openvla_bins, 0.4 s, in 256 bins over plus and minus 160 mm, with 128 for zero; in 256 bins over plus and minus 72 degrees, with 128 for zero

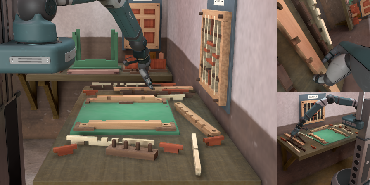R 55 -29 1846, 39 92 7, -8 -4 100, 25, tips 15 19 124, 15 75 125, 6 43 74. Base. Camera 413, 1 -97 -22

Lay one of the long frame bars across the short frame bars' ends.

128 133 130 128 128 127 0 128 134 128 128 122 128 128 128 128 128 128 128
